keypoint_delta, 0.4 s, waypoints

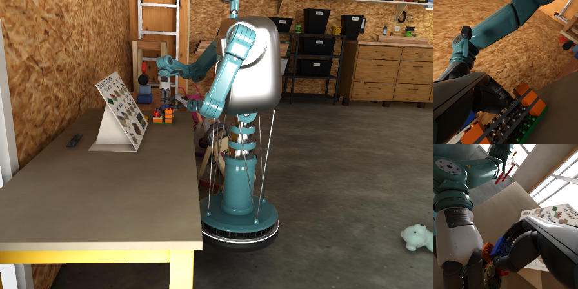R -241 396 1864, 0 100 0, 4 0 -100, 42, tips 15 20 124, 21 76 125, 4 77 125. L -224 438 1953, -67 63 39, 55 77 -32, 0, tips 13 -53 120, 22 -55 127, 3 -56 126. Base. Camera 1223, 1 31 95, 100 -5 0

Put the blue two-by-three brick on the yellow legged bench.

R470480517499500485501500515t502523494i500484497m500493499 L497491500501502498501502498t502504501i499509497m501504498 B500500500
